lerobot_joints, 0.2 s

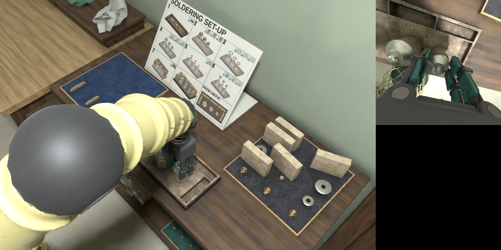R joints 157 28 2 120 -42 -43 33, 610 -355 93, 0 0 -100, -17 -98 0, 42. Torso joints 505. Camera 199 -687 977, 49 36 -79, 60 -80 0
{"j1.pos": 156.9, "j2.pos": 28.4, "j3.pos": 1.9, "j4.pos": 120.4, "j5.pos": -41.5, "j6.pos": -42.7, "j7.pos": 33.1, "grip.pos": 37, "t1.pos": 504.6}

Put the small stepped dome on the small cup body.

{"j1.pos": 156.8, "j2.pos": 28.4, "j3.pos": 1.8, "j4.pos": 120.4, "j5.pos": -41.6, "j6.pos": -42.6, "j7.pos": 33.1, "grip.pos": 34, "t1.pos": 504.6}
